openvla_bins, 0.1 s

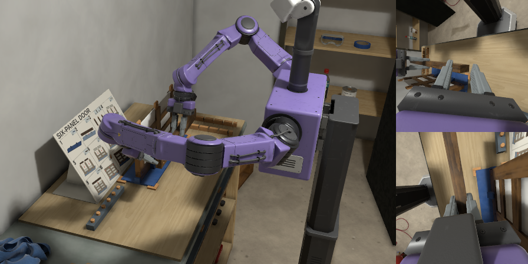R -76 0 1706, -13 98 18, -96 -17 24, 22. L -139 74 1490, 54 40 74, -34 91 -25, 40. Base. Camera 1924, 3 -87 -49

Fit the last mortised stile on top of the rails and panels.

121 111 133 128 128 128 0 128 128 128 128 128 128 108 128 128 128
